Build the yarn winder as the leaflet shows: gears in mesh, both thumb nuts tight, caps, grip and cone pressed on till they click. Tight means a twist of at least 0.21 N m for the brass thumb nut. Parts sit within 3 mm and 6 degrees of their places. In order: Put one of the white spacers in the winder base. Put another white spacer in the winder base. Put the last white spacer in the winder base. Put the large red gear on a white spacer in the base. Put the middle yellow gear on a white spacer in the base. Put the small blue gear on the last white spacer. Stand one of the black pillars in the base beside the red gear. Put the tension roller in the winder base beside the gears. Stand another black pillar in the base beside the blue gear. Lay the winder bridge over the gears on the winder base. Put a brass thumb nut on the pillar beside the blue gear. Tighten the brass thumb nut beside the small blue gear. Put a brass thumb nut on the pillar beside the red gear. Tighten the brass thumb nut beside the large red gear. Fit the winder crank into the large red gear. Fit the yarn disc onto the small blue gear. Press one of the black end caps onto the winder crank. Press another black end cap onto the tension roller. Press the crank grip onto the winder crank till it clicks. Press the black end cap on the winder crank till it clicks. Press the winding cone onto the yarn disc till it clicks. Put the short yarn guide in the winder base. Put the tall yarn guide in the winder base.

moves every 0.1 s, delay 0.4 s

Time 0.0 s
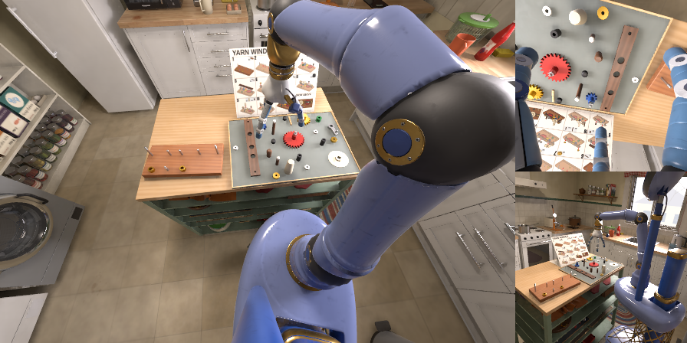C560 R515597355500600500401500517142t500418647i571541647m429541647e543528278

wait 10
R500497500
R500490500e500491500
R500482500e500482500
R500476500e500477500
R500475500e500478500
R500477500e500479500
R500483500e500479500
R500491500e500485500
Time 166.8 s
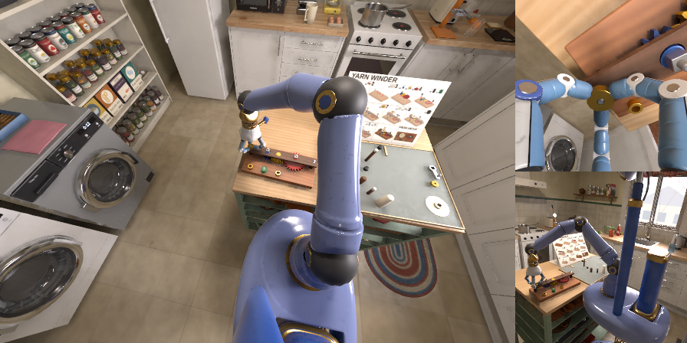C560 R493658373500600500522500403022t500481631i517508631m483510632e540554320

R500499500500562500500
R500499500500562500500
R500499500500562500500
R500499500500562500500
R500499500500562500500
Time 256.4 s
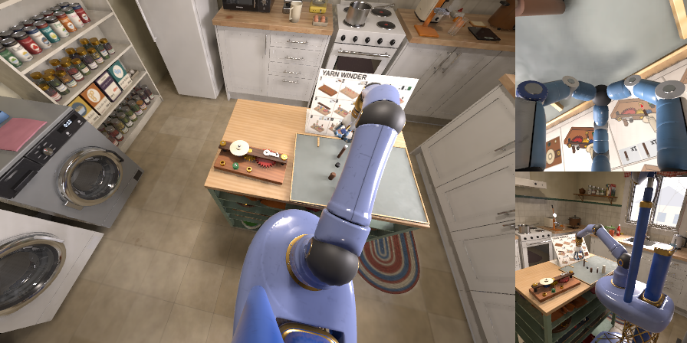C560 R608664395500600500474500597016t500485632i514508632m486508631e574572327

hold
hold
hold
hold
hold
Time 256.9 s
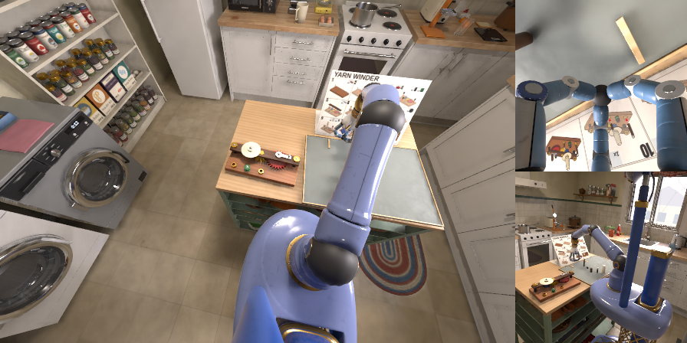C560 R608664395500600500474500597016t500485632i514508632m486508631e573572327

R496493498500499500500t500515489i479486480
R489486496500498500500
R475481490500496500500
R462481485500493500500
R452482481500491500500
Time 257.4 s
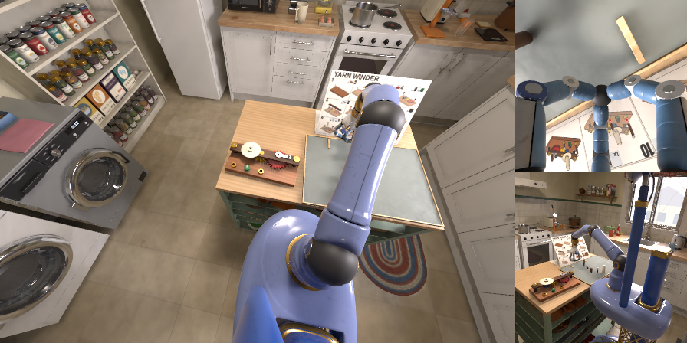C560 R608664395500600500474500597016t500485632i514508632m486508631e574572327

R446485479499491500500
R444487479499490500500
R443489479499490501500
R444490478499490501500
R443490478499490500500
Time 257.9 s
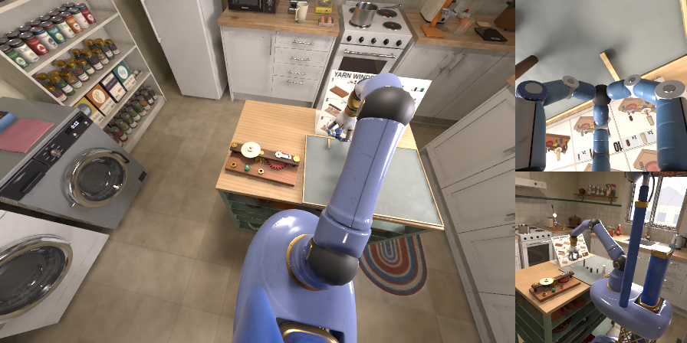C560 R593656389500600501465499594016t500485632i514508632m486508631e565558320

R443489478499490500500
R443489478499490501500
R444490478499490501500
R444492478499490500500
R447494480499490500500
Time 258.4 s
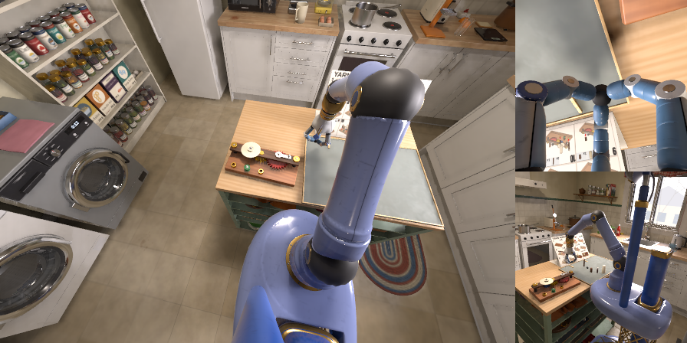C560 R564650378500600501449500586016t500485632i515507632m486508631e552543309

R453496482499491501500
R465501487499494501500
R477505491500496501500
R489504496
hold
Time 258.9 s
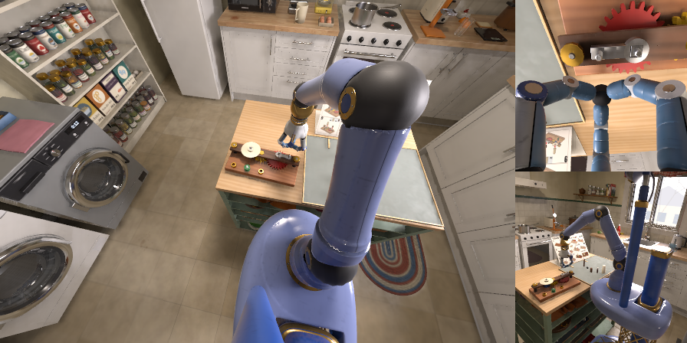C560 R535645366501600500434500575016t500485632i515507632m486508631e542536299

hold
hold
R501508500498500502500
R501514499497500503500
R501515499
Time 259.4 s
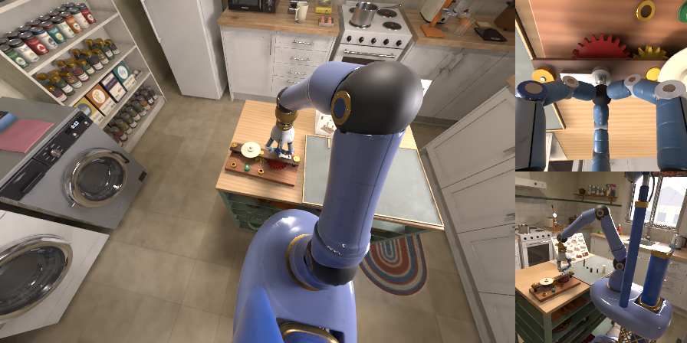C560 R525646362500600500429500571016t500485632i515507632m486508631e539535297

R500511499
R500506500
hold
hold
hold
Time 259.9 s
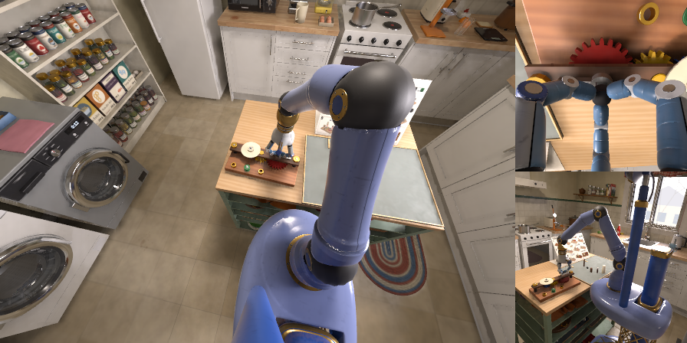C560 R525651361497600498429500571016t500485632i515507632m486508631e540537300

hold
hold
R500500500
R499500500
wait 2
Rt500515490i478486479
hold
R500502500
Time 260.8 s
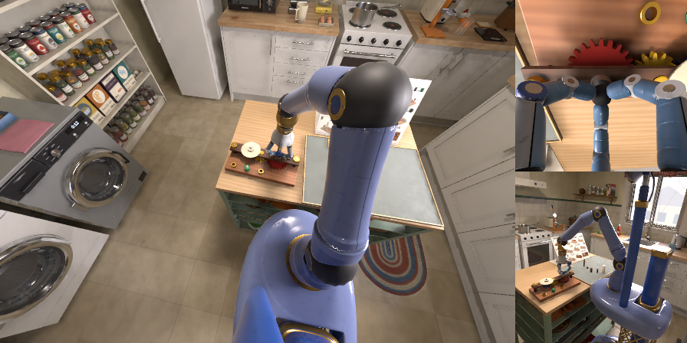C560 R524653361497600498429500571016t500485632i515507632m486508631e540538301

R500504500
R500506500
R500508500
R500509500
Rt500516489i478488481m521488482
hold
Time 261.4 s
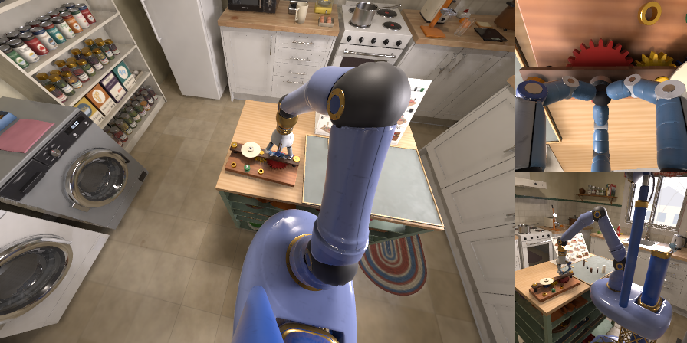C560 R524653362497600498429500571016t500485632i515507632m486508631e539538302

hold
R500504500
R500501500
R500499500
R500496500
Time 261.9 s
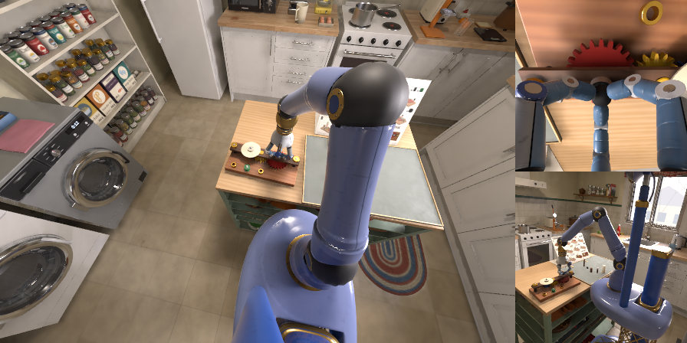C560 R524654362497600498429499571016t500485631i515508632m486508631e539538303

hold
hold
hold
R500501500
R500503500
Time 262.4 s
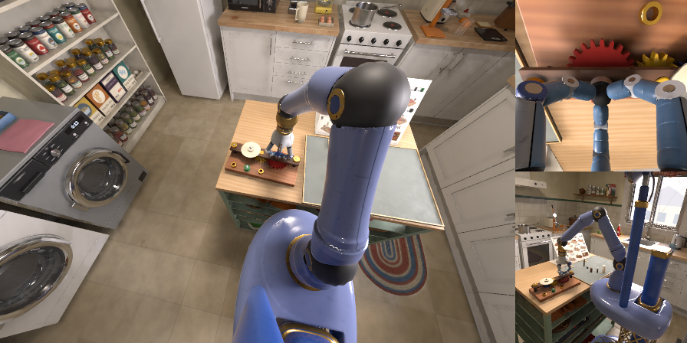C560 R525653361497600498429500571016t500485632i514508632m486508631e540538302

hold
Rt500512491i483490486m517491487
Rt500504497i493496496m506496496
Rt500499500i500500501m500500501
Rt500499500i501501500m499501500
Rt500498500i502501500m498501500
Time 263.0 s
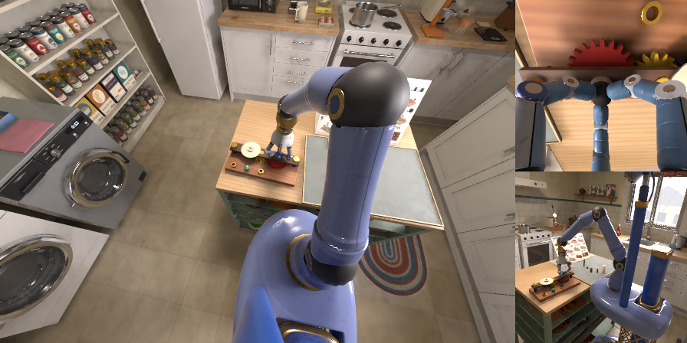C560 R525654361497600498429500571016t500485632i514508632m486508631e540538302

Rt500498500i502501500m498501500
Rt500495500i504503500m496502500
Rt500495500m496503500
Ri502502500m498502501
hold
Rt500500501
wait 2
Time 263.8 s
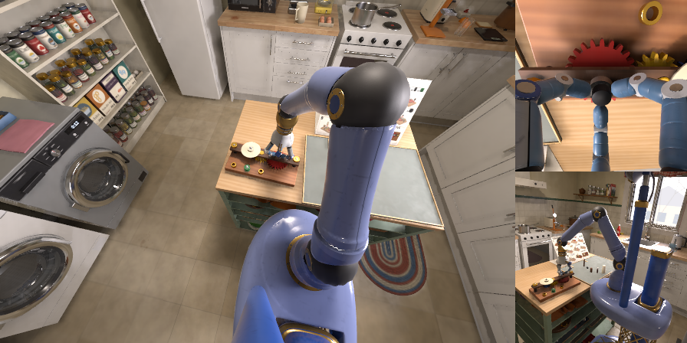C560 R525654361497600498429500571028t500478632i519511633m481511632e540538302

R500493499
R501486499501500499500
R506483499501501498500
R513485499502504497500
R528488499501508498500
R543490497500511499500
R555494497500514500500
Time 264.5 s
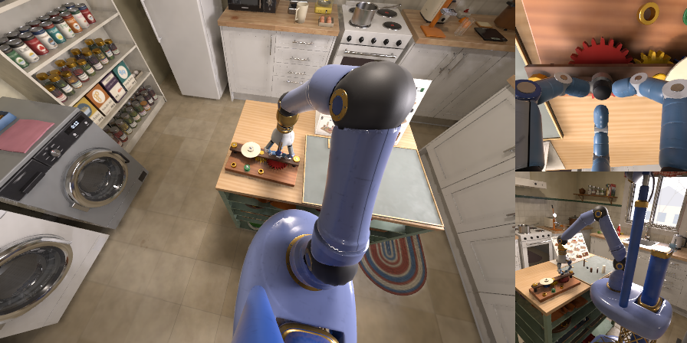C560 R525650361498600499429500571029t500478633i519511633m481511633e540537300

R561497497500516500500
R562500496500516500500
R562501496500516500500
R562502496500516499500
R563502496500517499500
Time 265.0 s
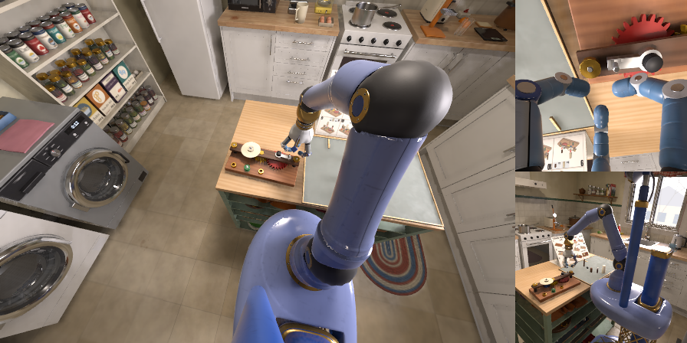C560 R545645360500600500444500583029t500478633i519511633m481511633e544534295

R563503497500516499500
R562504497500516500500
R561509496500516500500
R558516496500515499500e521516517
R548526497500513499500
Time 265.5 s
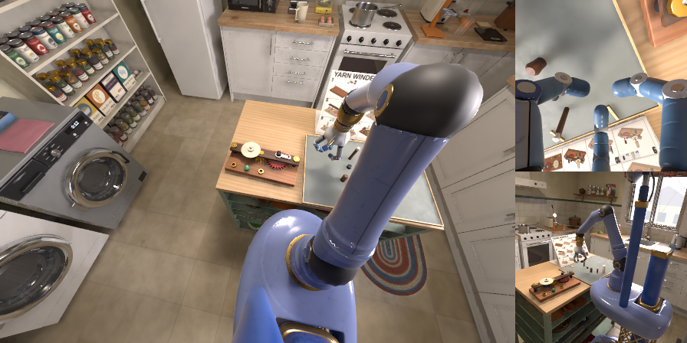C560 R577646359500600500470500595029t500478633i519511633m481511633e554535296

R537533498500510499500
R522532499500506499500
R509525500
R501513500
hold
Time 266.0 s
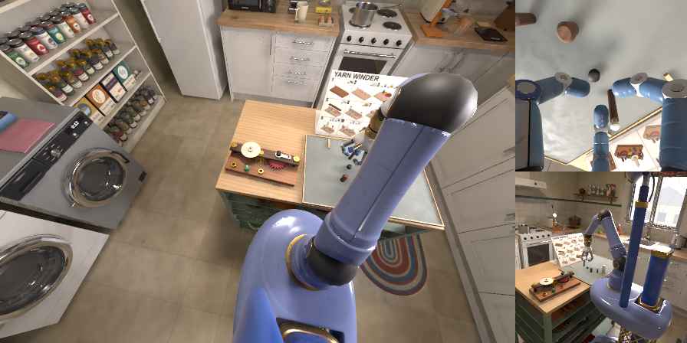C560 R606654357499600499496501600029t500478633i519511633m481511633e566542304

hold
R499500500
hold
hold
R500506500
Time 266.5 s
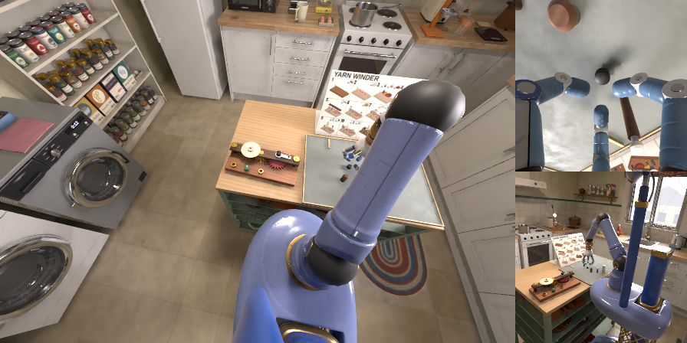C560 R610663357500600499499501600029t500478633i519511633m481511633e571548309

R499512501
R499518501
R499521501
R500519500
R500513500
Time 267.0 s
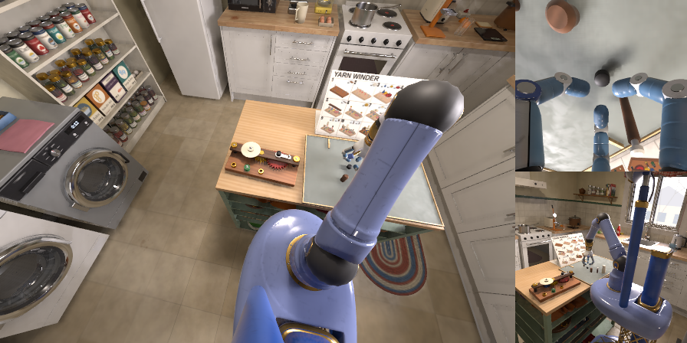C560 R610664357500600499499501600029t500478633i519511633m481511633e571548309

R500506500
R500502500
hold
hold
Rt500505500i496498500m505497500
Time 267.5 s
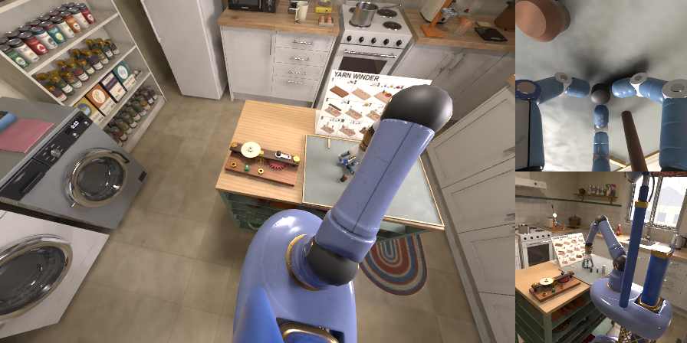C560 R610673357500600499499501600029t500478633i519511633m481511633e573553313

hold
Rt500505500i495498500m505497500
Rt500504500i495497500m505497500
Rt500499499i499499499m501499499
Rt500505495i491494493m510494492
Rt500512490i483490485m518490484
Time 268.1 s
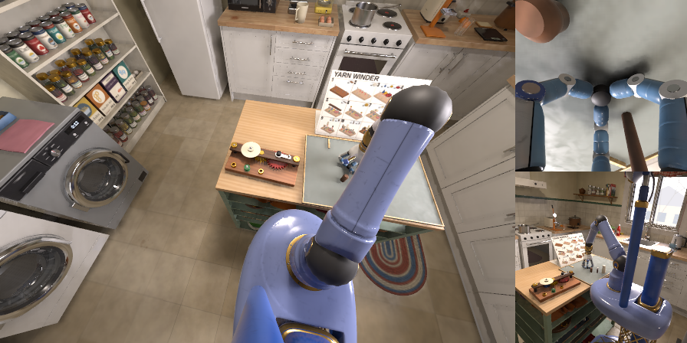C560 R610673358500600499499501600021t500482633i516509633m484509633e573553313

Rt500517488i478488480m522488480
Ri479488482m521488482
hold
hold
R500490500m521488481
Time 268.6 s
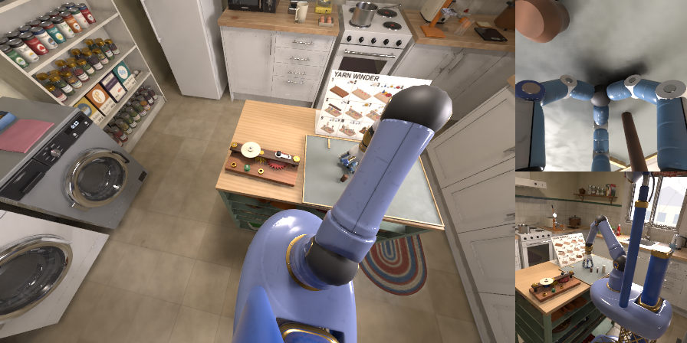C560 R610673358500600499499501600016t500483631i514508631m487508631e573553313

R499478500
R493464499
R483455498500501500500
R467456498
R452464498500501500500
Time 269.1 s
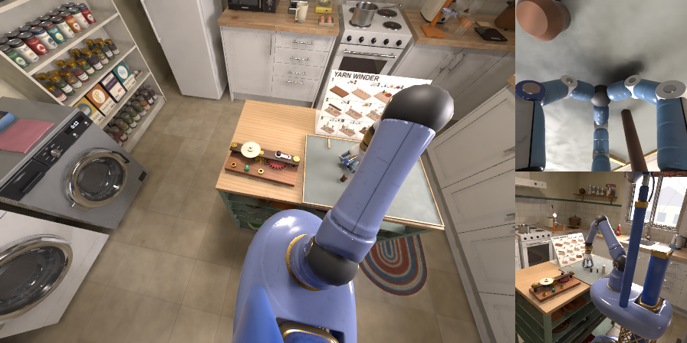C560 R610672357500600499499501600016t500484631i514508631m487508632e573552313

R441476498
R437486497499501501500
R435492497499502501500
R434495497
R434496497500501501500
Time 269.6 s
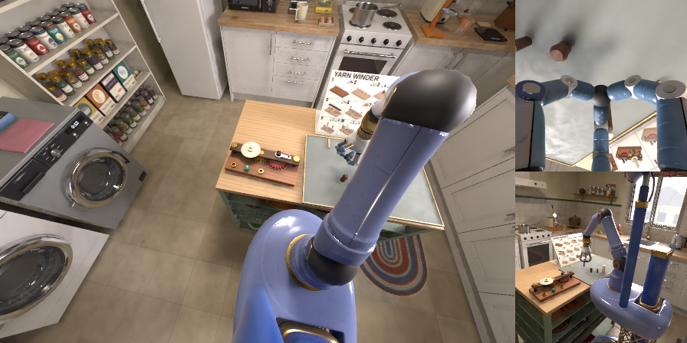C560 R594651357501600501501499600016t500484631i514508631m487508632e562540302

R434495497500501501500
R435495497
R435495497499501501500
R435495497500502501500
R436496497
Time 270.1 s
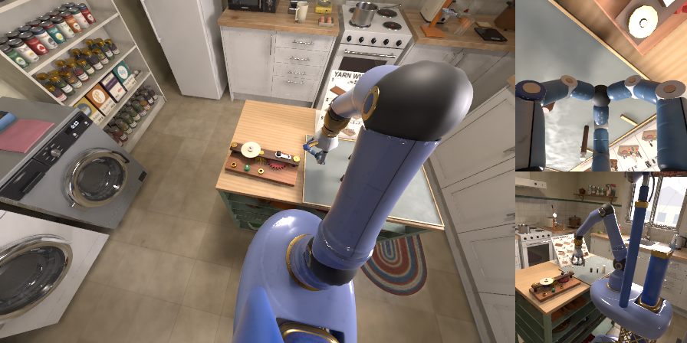C560 R564647355500600500503500600016t500484631i514508631m487508632e548533293

R436496497500501501500
R435496497499501501500
R435499497
R436504497500501500500
R442514497e472511511
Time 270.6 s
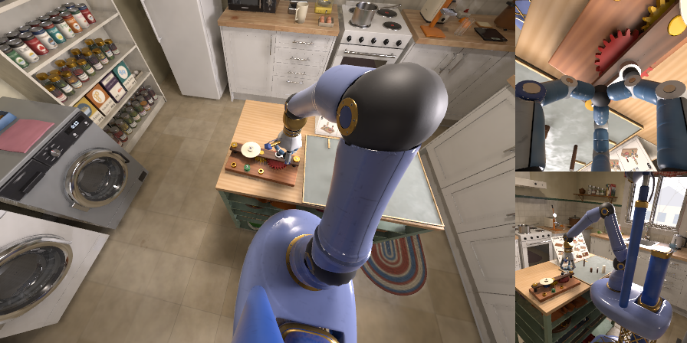C560 R527645353500600501505499600016t500484631i514508631m487508632e538532289

R452523498500501501500e472513514
R471526499
R487524500500501501500
R497514500
R499505500501500501500
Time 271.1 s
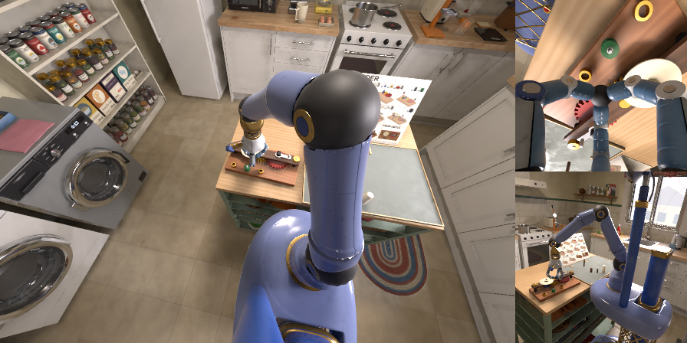C560 R495648351501600500507500600016t500484631i514508631m487508632e526535293

hold
hold
R501505501498500500500
R501511501497500500500
R501513501
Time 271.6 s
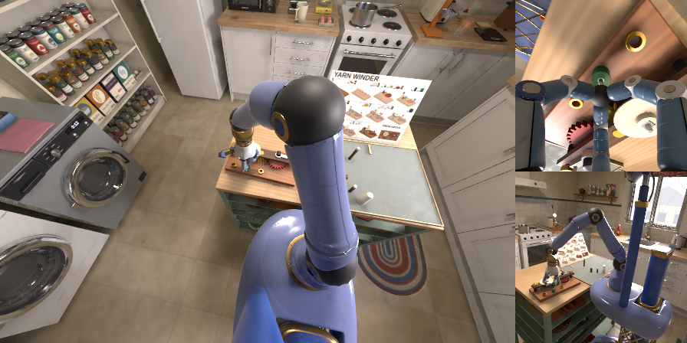C560 R489656351500600500508500600016t500484631i514508631m487508632e519540297

R501511500
R501508499
R500507500
hold
hold
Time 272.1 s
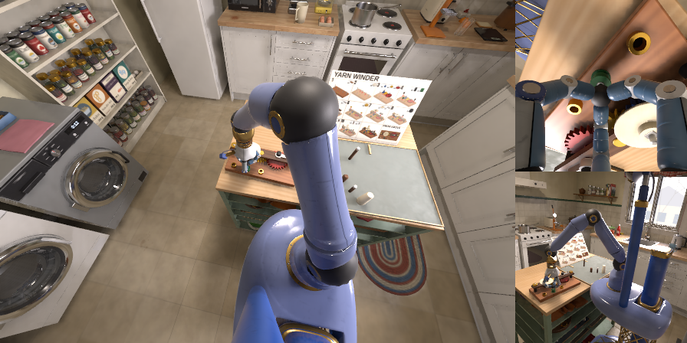C560 R489660351500600497508503600016t500484631i514508631m487508632e518542300

hold
R501503500
R501506500
R500507500i480487483m521487481
R500508500
R500508500499500500500
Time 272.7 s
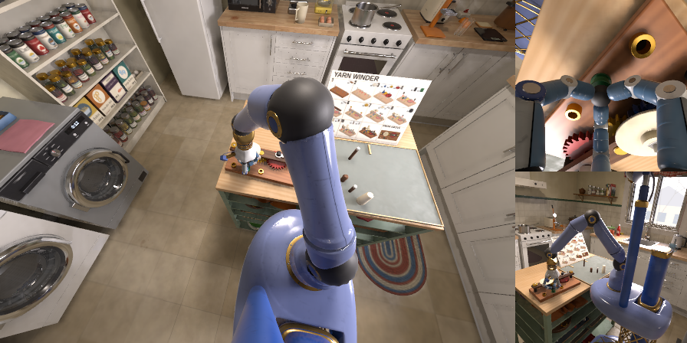C560 R489663351500600497508503600016t500484631i514508631m487508632e517543302

Ri479488482m522488481
hold
hold
R500504500
R500502500
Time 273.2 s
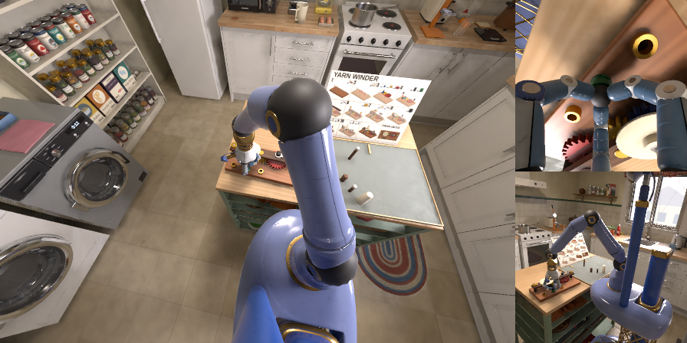C560 R489664351500600497508503600016t500483631i514508631m486508631e517544303

R500499500
R500497500
hold
hold
R500499500
R500500500
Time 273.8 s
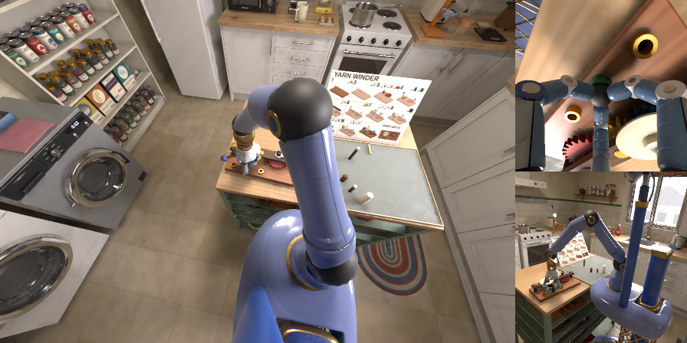C560 R489664351500600497508503600016t500483631i514508631m486508631e517543302

hold
Rt500512492i483490487m517490486
Rt500504497i494496496m507496496
Rt500499500i500500501m500500501
Rt500499500i501501500m499501500
Rt500498500i501501500m498501500
Rt500498499i502501499m498501499
Rt500496500i503502500m497502500
Rt500497500i503502500
R500500500m497502500
hold
Rt500500501i501500501m499501500
hold
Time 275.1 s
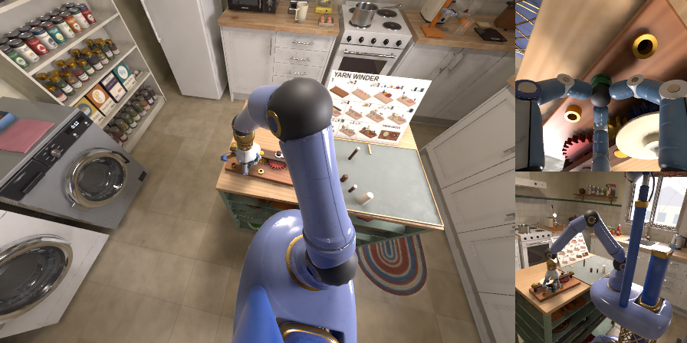C560 R489664351500600497508503600023t500480631i517510631m484509632e517543302

Rt500500501
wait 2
R501490500502500500500t500499500i501501500m499501501
R504478499503500500500
R516466497503500500500
R532462496501501500500m499500500
R549471495
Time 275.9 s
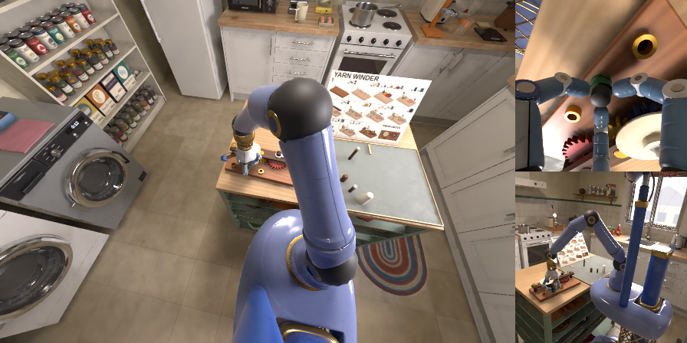C560 R489664351500600497508503600029t500478633i519511633m481511632e517543302

R561485494499501500500
R567497493499502499500
R568503493500502499500
R568506492500502499500
R568507493
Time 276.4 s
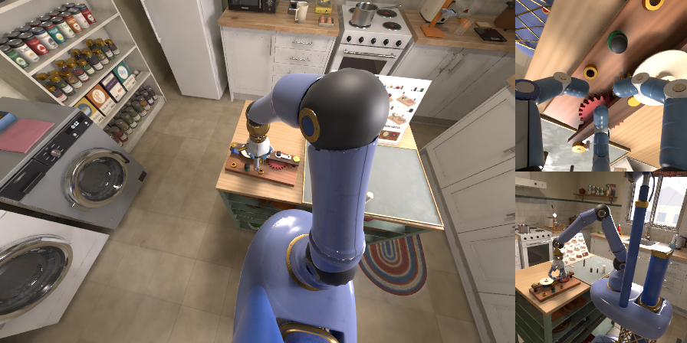C560 R505648349499600501509500600031t500477633i520512633m480512633e527534292

R568508493499502499500
R568508493
R568507493500502499500
R568507493
R567508493500502499500
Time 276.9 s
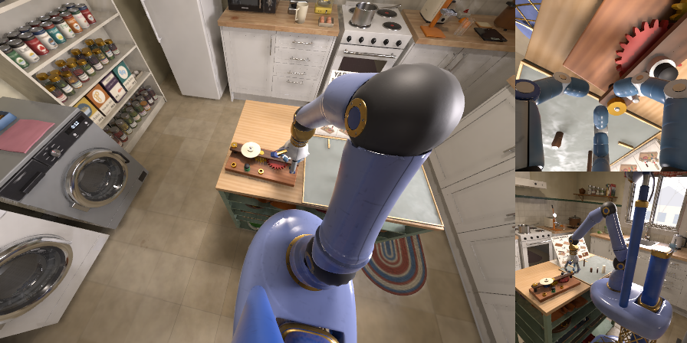C560 R540650346499600501512500599031t500477633i520512633m480512633e539531287

R567509493
R565510493
R560511493500501499500
R544512495500502499500
R528512497
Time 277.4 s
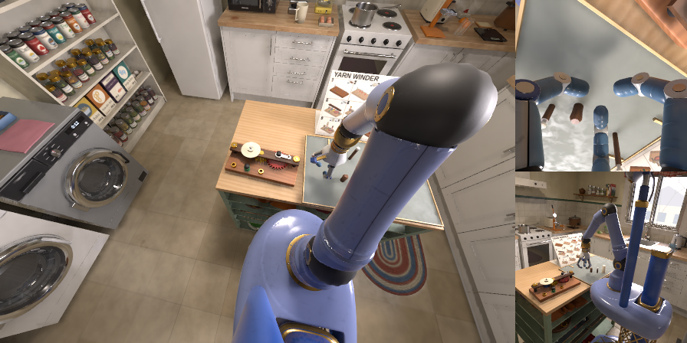C560 R575654343499600500515500599031t500477633i520512633m480512633e551532291

R513508499
R504503500
hold
hold
R500506500
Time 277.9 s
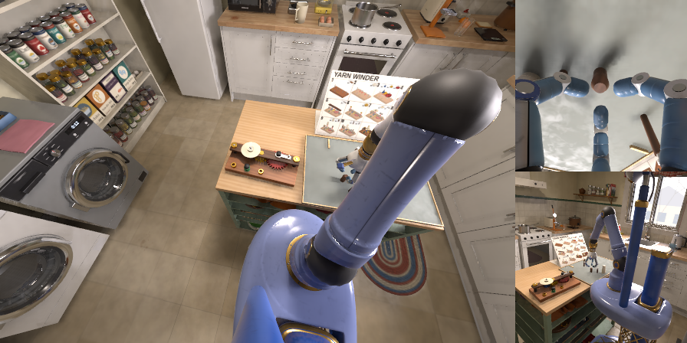C560 R598660340499600500517500599031t500477633i520512633m480512633e563537297

R500513500
R500519500
R500521501
R500519500
R500514500
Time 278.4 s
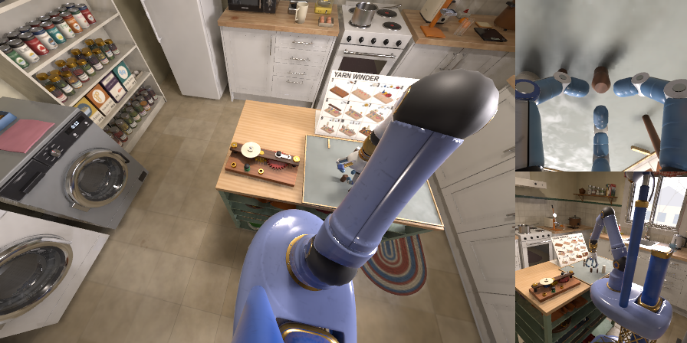C560 R599661340500600500517500599031t500477633i520512633m480512633e563538298

hold
R500502499
hold
R500500500t500505500i496497500m505498500
hold
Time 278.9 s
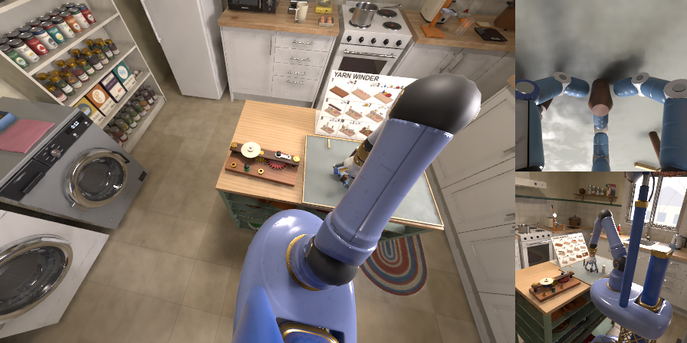C560 R599671340500600500517500599031t500477633i520512633m480512633e567543304

Rt500505500i496497500m505497500
Rt500503500i495498500m505497500
Rt500503500i495498500m504497500
Rt500501498i496498497m504497497
Rt500508494i487493490m513492490
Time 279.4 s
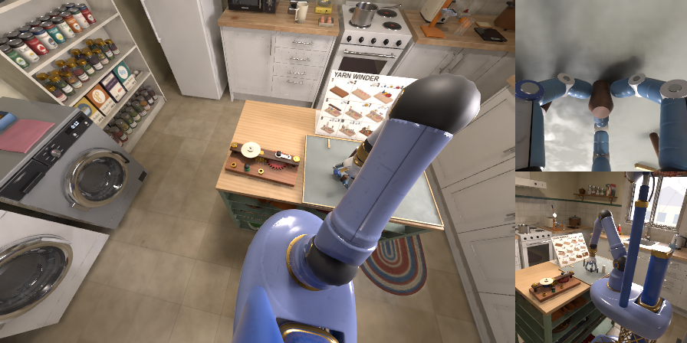C560 R599671340500600500517500599023t500481633i517510633m483510633e567543304

Rt500515489i480488482m521489481
Rt500516489i479488481m522488480
hold
Rm521488481
hold
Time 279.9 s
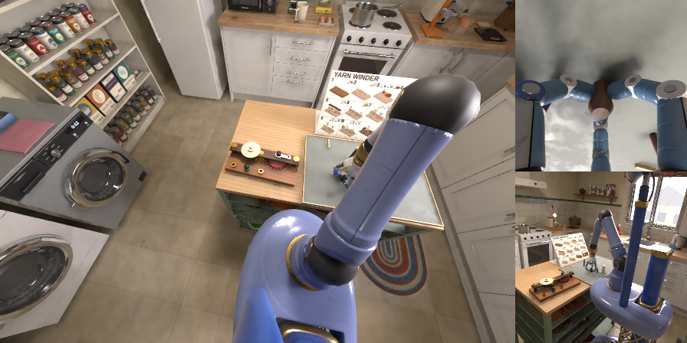C560 R599671340500600500517500599017t500483631i514508632m486507632e567543304

hold
R497491501500499500500
R491481502500496500500
R477473506500490500500
R463471511500484500500
R451471515499479500500
R443473517499475500500
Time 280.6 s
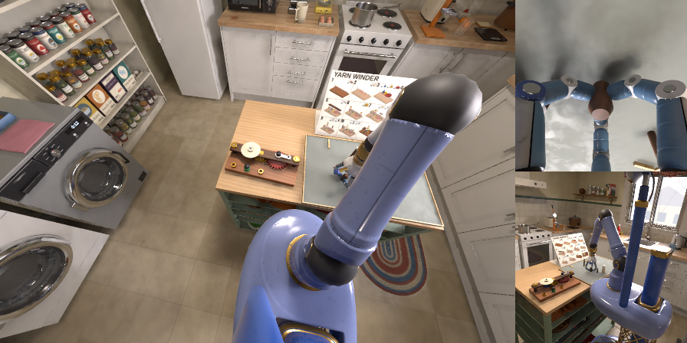C560 R598669341500600500516500599016t500484631i514508631m486508632e566542303

R441475518500474500500
R440476518500474501500
R440477518500474501500
R440478518499474501500
R444481517500475501500
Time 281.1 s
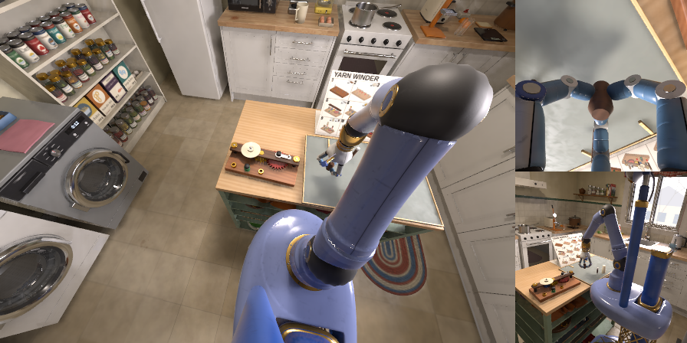C560 R578656346501600500486500599016t500484631i514508631m486508632e555534295

R449486515500477501500
R462494511500483501500
R475500508500489500500
R489502504
hold
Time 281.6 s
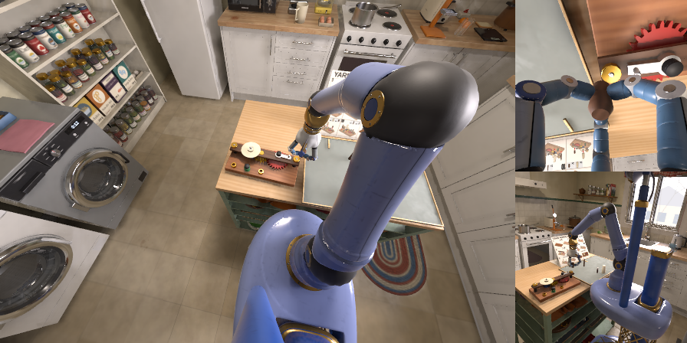C560 R547644355500600500443500582016t500484631i514508631m486508632e546532290

R500500500500500501500
hold
Ri480488483
R500501499
R500507499501500498500e494502502
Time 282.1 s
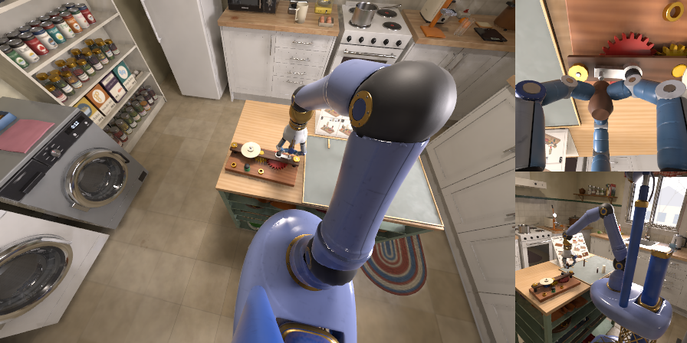C560 R536643359500600500429500571016t500484631i514508631m486508632e543533293

R499513500501500497500
R499514500
R500512500
R501511500
R500510500
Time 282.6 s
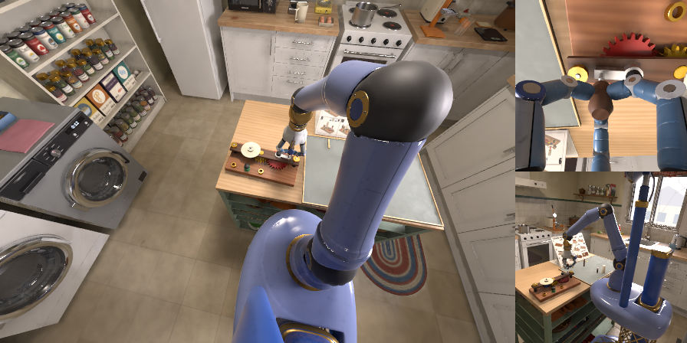C560 R535645359502600501429501570016t500484631i515507631m487508632e542533293

R500506500
hold
hold
hold
R500503500
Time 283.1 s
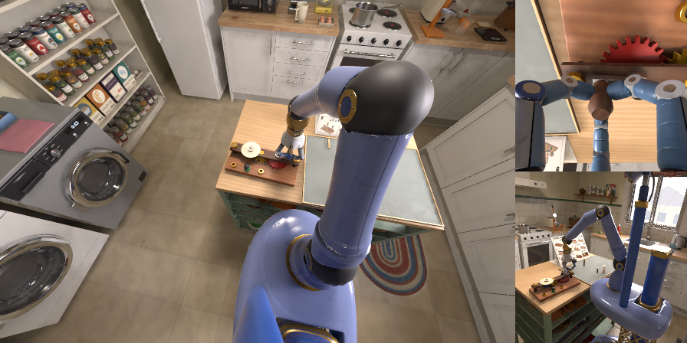C560 R535651358503600501429501571016t500484631i515507631m487508632e541535296

R500505500
R500506500
R500506500
R500508500
R500510500500500499500
Ri479489483
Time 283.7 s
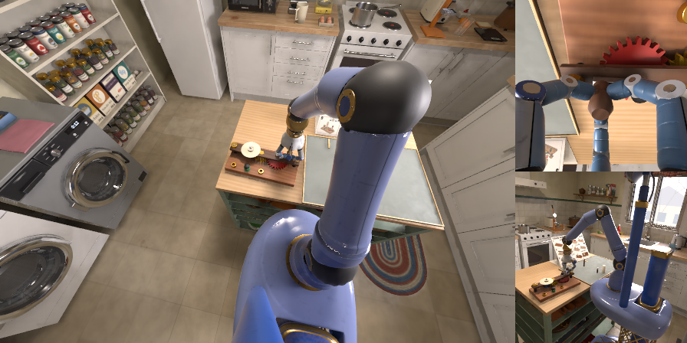C560 R535652358502600501429501571016t500484631i515507631m487508632e541535297

hold
hold
R500505500
R500502500
R500498500
